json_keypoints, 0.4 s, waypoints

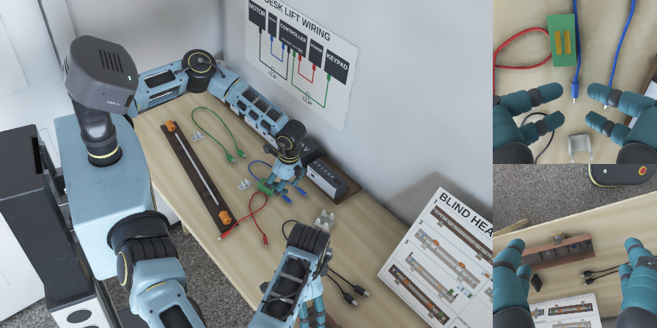R 353 -321 193, 0 0 -100, 0 100 0, 112, tips 19 -66 131, 19 66 131, -19 66 131, -19 -66 131. L 524 97 50, -1 3 -100, 92 39 0, 22, tips 19 19 109, 19 -19 109, -19 -19 109, -19 20 109. Base. Camera 64 -739 1142, 26 64 -72, 93 -37 0
{"right": {"points": [352.6, -320.9, 312.6, 352.7, -386.7, 192.6, 352.6, -255.0, 192.6], "thumb": [18.6, -65.9, 131.1], "index": [18.6, 65.8, 131.2], "middle": [-18.6, 65.8, 131.2], "ring": [-18.6, -65.7, 131.2]}, "left": {"points": [525.0, 93.8, 169.6, 543.6, 105.7, 49.8, 504.5, 89.1, 49.6], "thumb": [18.5, 19.4, 108.9], "index": [18.6, -19.2, 108.9], "middle": [-18.6, -19.0, 108.8], "ring": [-18.6, 19.5, 108.8]}, "base": [0.0, 0.0, 0.000]}

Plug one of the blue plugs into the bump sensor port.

{"right": {"points": [352.8, -321.2, 312.4, 352.8, -386.9, 192.4, 352.8, -255.2, 192.5], "index": [18.6, 65.7, 131.2], "middle": [-18.6, 65.7, 131.2]}, "left": {"points": [523.7, 98.4, 129.6, 540.3, 109.2, 9.7, 504.8, 95.5, 9.6], "thumb": [18.5, 17.0, 107.8], "index": [18.6, -15.8, 107.8], "middle": [-18.6, -15.6, 107.7], "ring": [-18.6, 16.1, 107.7]}, "base": [0.1, 0.0, 0.000]}
